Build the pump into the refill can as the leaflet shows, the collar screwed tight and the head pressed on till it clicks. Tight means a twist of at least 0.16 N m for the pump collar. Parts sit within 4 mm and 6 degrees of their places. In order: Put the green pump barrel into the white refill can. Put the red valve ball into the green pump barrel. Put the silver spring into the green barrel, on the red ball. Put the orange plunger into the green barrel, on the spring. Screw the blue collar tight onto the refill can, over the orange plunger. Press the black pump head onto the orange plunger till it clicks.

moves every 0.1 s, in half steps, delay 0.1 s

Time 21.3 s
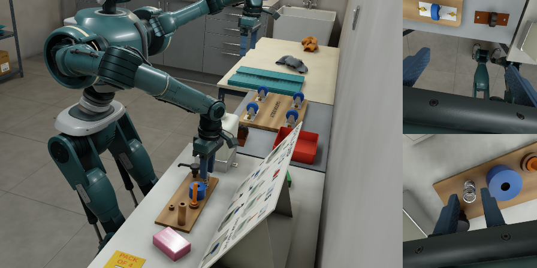C528 R515665497501600500452501412032e458574462 L551599607500600500459500409110e518566671

hold
hold
R500500500500500500484
hold
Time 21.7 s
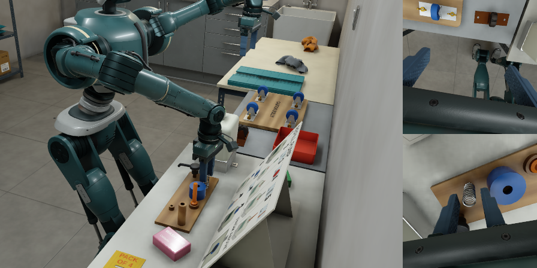C528 R515667497501600500452501412032e459576462 L551599607500600500459500409110e518566671

R500500500
hold
R500498502
R500488500
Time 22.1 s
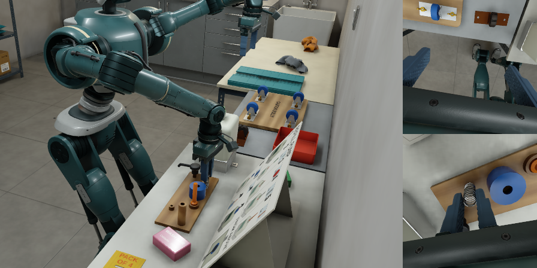C528 R515667497501600500452501412019e459576462 L551599607500600500459500409110e518566671

R500474500
R502452500
R502434500
R502416500
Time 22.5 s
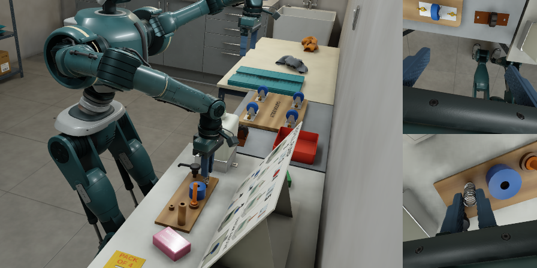C528 R515661497501600500452501412018e457574461 L551599607500600500459500409110e518566671

R500404500e478452500
R500398504
R503398510
R506404524500498500500
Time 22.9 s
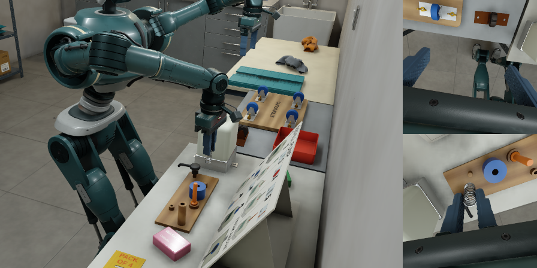C528 R515642498502600500452501412018e453564461 L551599607500600500459500409110e518566671

R511410541500494500500
R514418557500492502500e518458535
R515428569500492502500
R518444581500490500500
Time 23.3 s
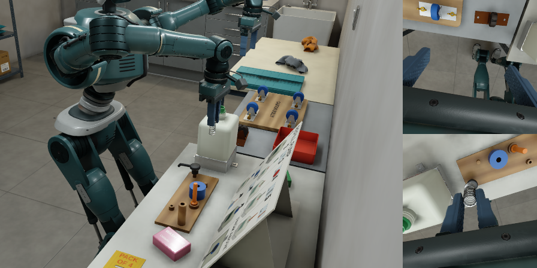C528 R517622506501600500455501411018e453556466 L551599607500600500459500409110e518566671

R522458590500490500500
R521474596500490500500e546480561
R521488598500490500500e546486563
R520498592500490498500e544494561
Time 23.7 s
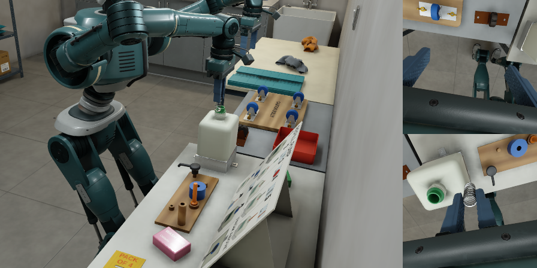C528 R520612524501600500462500408018e462551477 L551599607500600500459500409110e518566671

R518506579500492498500e538500555
R512514551
R504518522502498500500
R502514504
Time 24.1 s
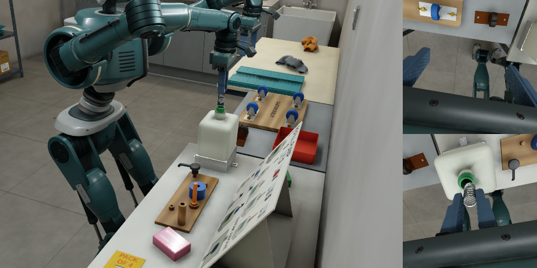C528 R524613541501600500467500406018e470550489 L551599608500600500459500409110e518566671

R500506500
hold
hold
R500510500
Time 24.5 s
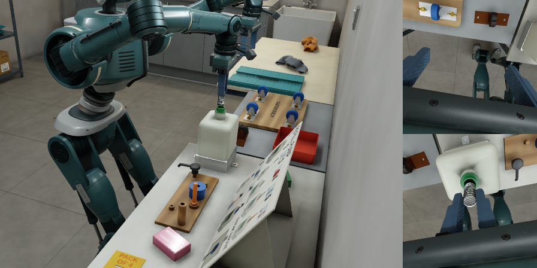C528 R524615542501600500467501405018e470551489 L551599607500600500459500409110e518566671

R500524500
R498538500
R498542500
R500538500
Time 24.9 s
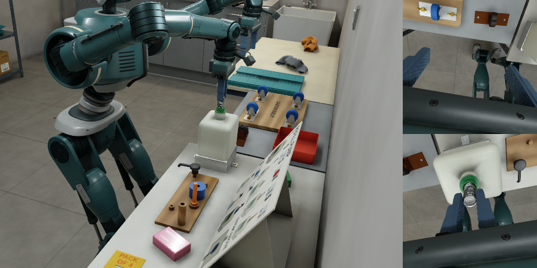C528 R524621542501600500468501405018e471553488 L551599607500600500459500409110e518566671

R500530500
R500516500
hold
hold
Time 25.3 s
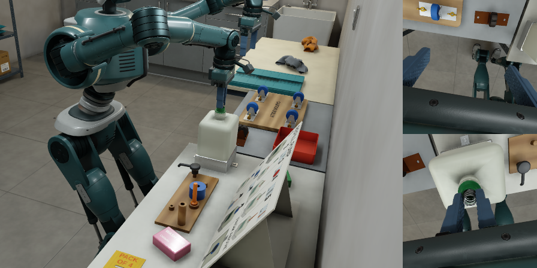C528 R524626542501600501467501405018e473556488 L551599607500600500459500409110e518566671

R500500500500500500509
hold
hold
hold
R500498500
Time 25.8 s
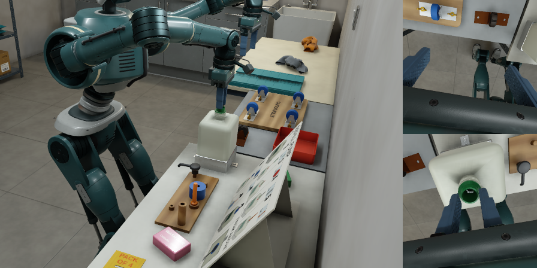C528 R524626542501600501467501405027e473556488 L551599607500600500459500409110e518566671

R498488498
R497476490
R491476461e476484474
R481486428e461488453
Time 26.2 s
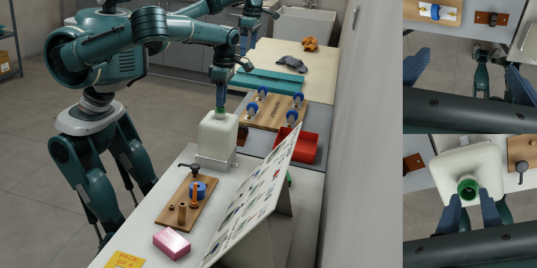C528 R524624541501600501467501405027e472555487 L551599607500600500459500409110e518566671

R475496404
R471504396
R473512394
R471524396498500502500e444516440
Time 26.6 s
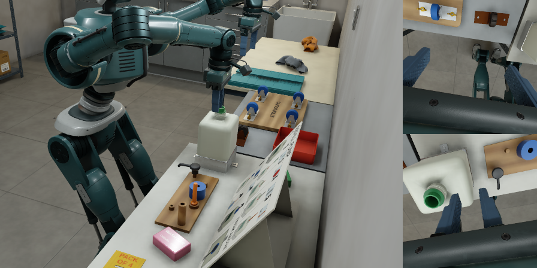C528 R519622522502600501467501405027e462554474 L551599607500600500459500409110e518566671

R471536398e448520446
R473542402e449526450
R475548404e451532454
R474552406e451534458
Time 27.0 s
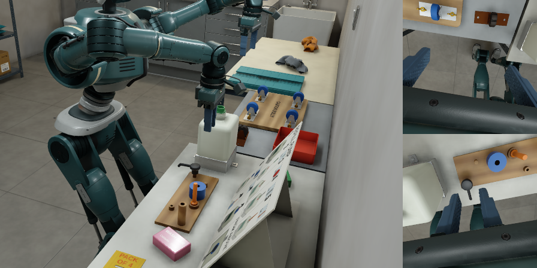C528 R513629500501600500467501405027e450559462 L551599607500600500459500409110e518566671

R474552406e452534463
R474554410e458534469
R479562426e471534478
R486568447
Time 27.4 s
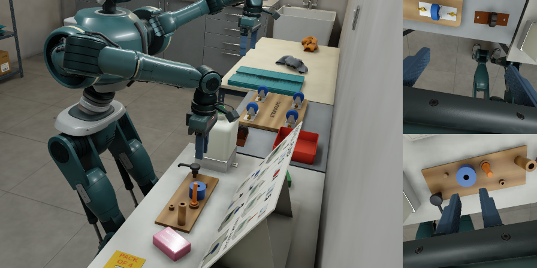C528 R508640480501600501467501405027e440566454 L551599607500600500459500409110e518566671

R494556472
R497538490
R498518500
R500506500
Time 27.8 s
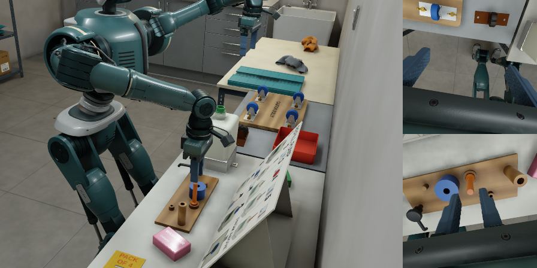C528 R506652473501600500467501406027e438572451 L551599607500600500459500409110e518567671

hold
hold
R500508502
R500518502
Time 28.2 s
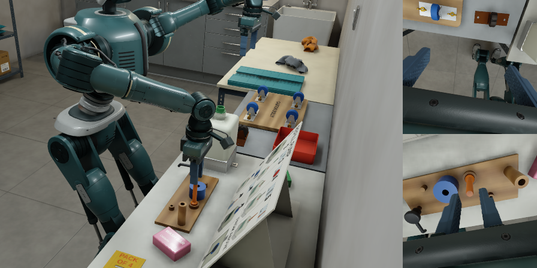C528 R506653473501600500467501406027e438573451 L551599607500600500459500409110e518567671

R500530500
R500536500e506528496
R502532500e506530496
R500524498
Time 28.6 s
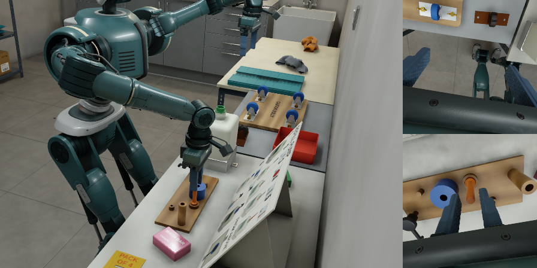C528 R506659473501600500467501406027e440576451 L551599607500600500459500409110e518566671

hold
R498504500500498500500
hold
R500500500500500500479
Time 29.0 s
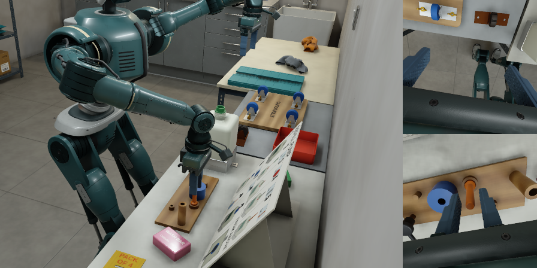C528 R506661473501600500468501405027e440578451 L551599607500600500459500409110e518566671

hold
hold
hold
hold
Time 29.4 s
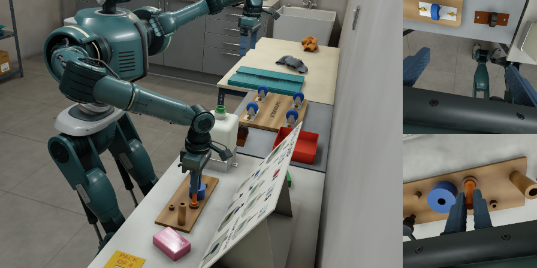C528 R507661473501600500468501405011e440578451 L551599607500600500459500409110e518566671

hold
R500494500
R500482500
R500462502
R502440506
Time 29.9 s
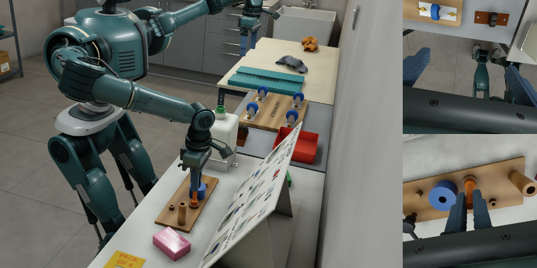C528 R506659473501600500468501405010e439578451 L551599607500600500459500409110e518566671

R507422517
R510414535
R514416553e517456517
R517424565
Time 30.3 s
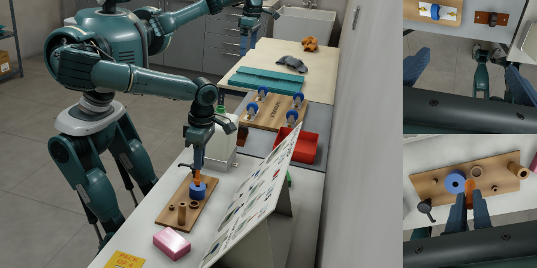C528 R508642478501600500468501405010e438572451 L551599607500600500459500409110e518566671

R521430572
R521430574
R521430574
R521432574e535460539
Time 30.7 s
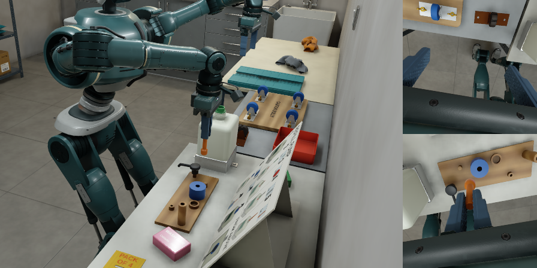C528 R512627493501600500468500405010e445563457 L551599607500600500459500409110e518566671

R521432574e535458543
R521434576e535462545
R522442582e539468549
R524454588e544472555
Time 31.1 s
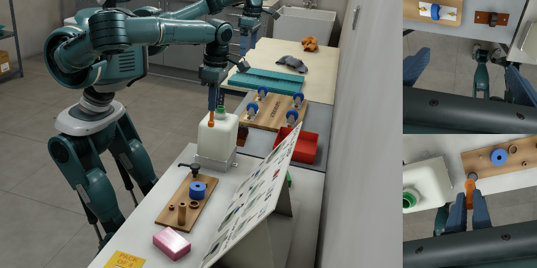C528 R516613510501600500468500405010e453555466 L551599607500600500459500409110e518566671

R526468592e546476559
R527484596e550484564
R526496594e548492563
R524502588e542496561
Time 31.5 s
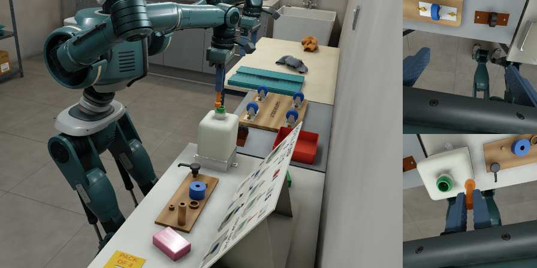C528 R521607530500600500468500405010e463550479 L551599607500600500459500409110e518566671

R517508565
R510516535
R503518512
hold
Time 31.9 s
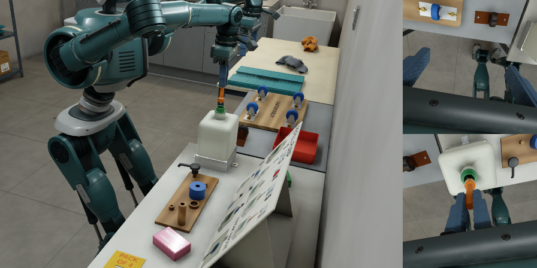C528 R524609542500600500468500405010e470550489 L551599607500600500459500409110e518566671

hold
hold
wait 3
R500500498
hold
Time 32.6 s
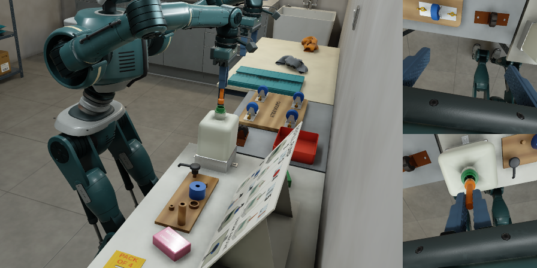C528 R524610542501600500468500405010e470550489 L551599607500600500459500409110e518566671

hold
hold
R500512502
R500524502
R500532500
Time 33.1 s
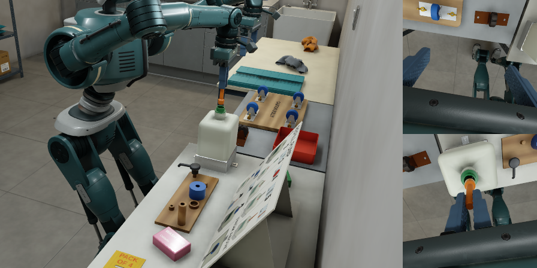C528 R524610541501600500468500405010e470551489 L551599607500600500459500409110e518566671

R498534500
R498534500
R498538500500500500500
R498540500
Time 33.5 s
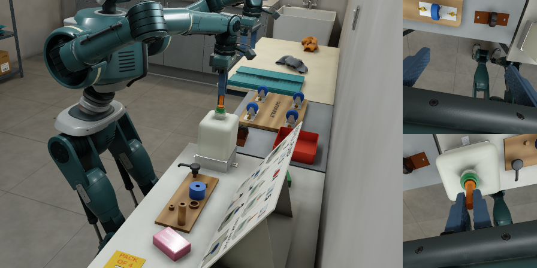C528 R524616542502600500468501405010e471553488 L551599607500600500459500409110e518566671

R498540500
R498536500
R498532500
R498532500
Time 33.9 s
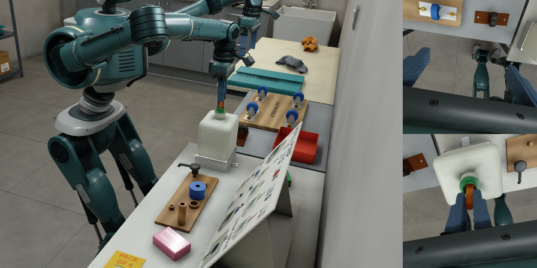C528 R524620541502600500468501405011e472555487 L551599607500600500459500409110e518566671

hold
hold
hold
R498516500
R498504500500500504520
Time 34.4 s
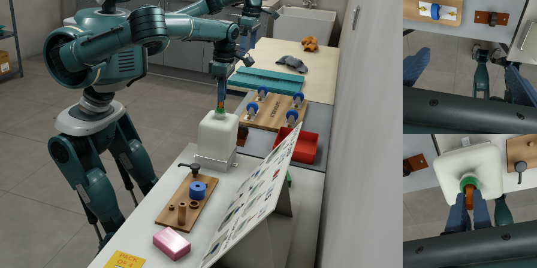C528 R524621542503600500468501405011e472555487 L551599608500600500459500409110e518567671

R498502500
Re500494504
hold
hold
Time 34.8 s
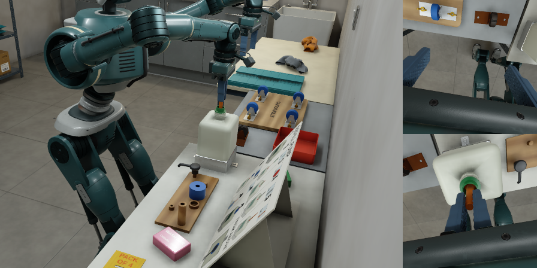C528 R524621541502600500467501405010e472555488 L551599607500600500459500409110e518567671

hold
hold
hold
R500498500
R500488500
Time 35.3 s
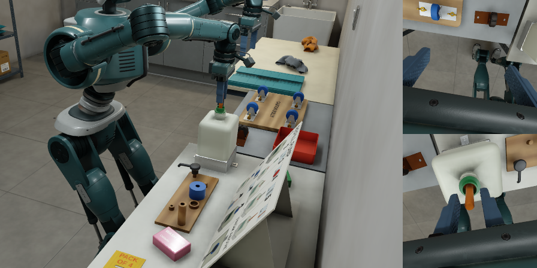C528 R524621541501600500468500405031e472554488 L551599607500600500459500409110e518566671

R500472498500500500503
R497452488
R492446471500500500512
R482472441
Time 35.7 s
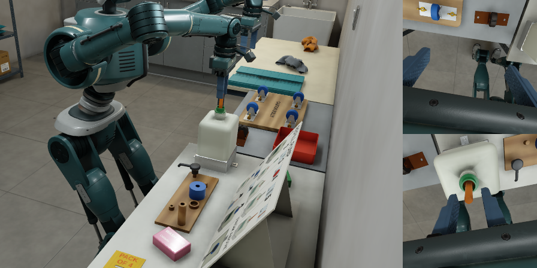C528 R524615541501600500468500405034e471552487 L551599607500600500459500409110e518566671

R476508414500500500513
R473534402e453514431
R473542404500500500506e450518434
R474550412e456528441
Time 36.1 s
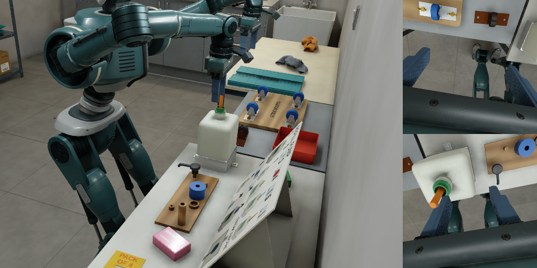C528 R519615524501600500468501405055e462553475 L551599607500600500459500409110e518566671

R476562418e460534447
R477574424e467536456
R481580430e471538460
R480582436
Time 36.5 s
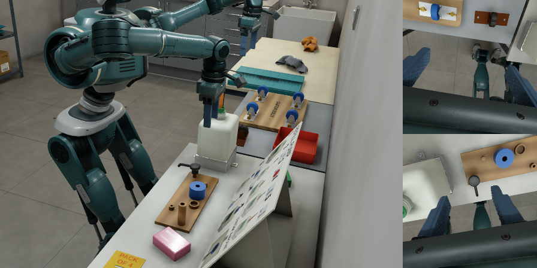C528 R514627506501600500467501405060e453560464 L551599607500600500459500409110e518566671

R480584436
R482586439
R482584441
R485582455
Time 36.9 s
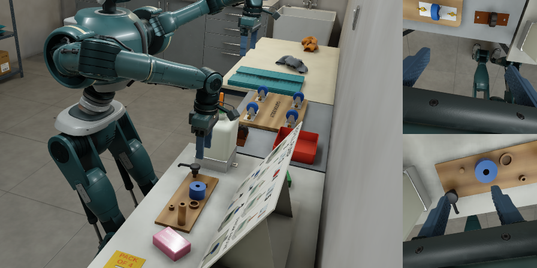C528 R511645493502600500468501405060e448569456 L551599607500600500459500409110e518566671

R490578469e502534494
R497560486e508518501
R498538494e510514503
R500516500500498500500
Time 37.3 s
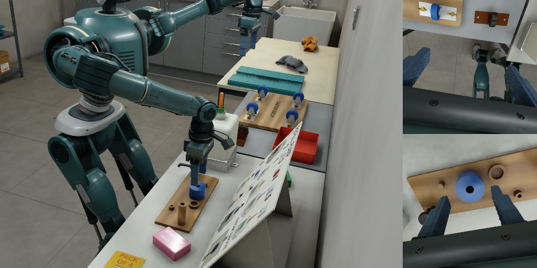C528 R509662485501600500467501406060e447576454 L551599607500600500459500409110e518566671

R500506500
R500500500500500500500
R500500500
R500502500
R500514502
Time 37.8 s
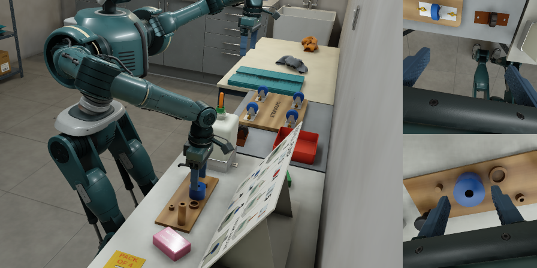C528 R509664485501600500468501405060e447577454 L551599607500600500459500409110e518566671

R500526502
R500532502
R500530500
R500520500
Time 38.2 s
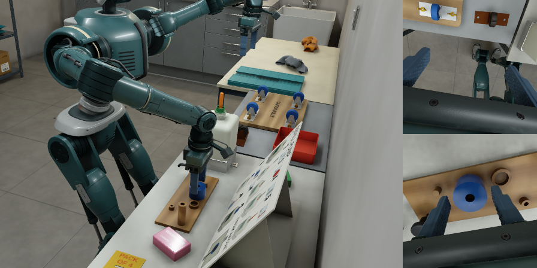C528 R509668486501600500468501405060e449580455 L551599607500600500459500409110e518566671

hold
R500500500
R500498500500500500483
hold
hold
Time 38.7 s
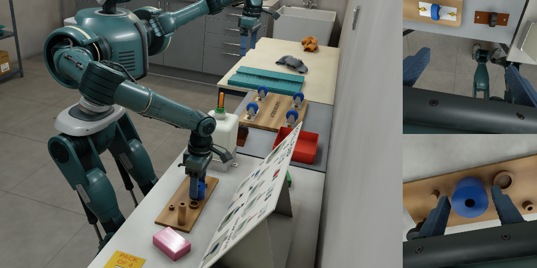C528 R509671486501600500468501405060e449581455 L551599607500600500459500409110e518566671

hold
hold
hold
hold
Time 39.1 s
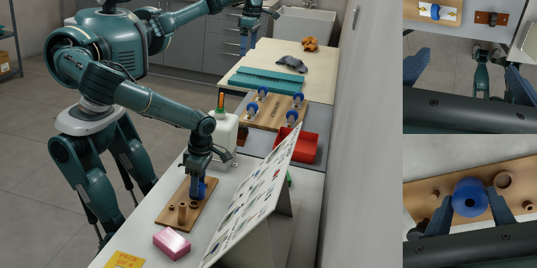C528 R509671486501600500468501405049e449581455 L551599607500600500459500409110e518566671

hold
R500498500
R500488500
R500472500
R500444500
R502420500
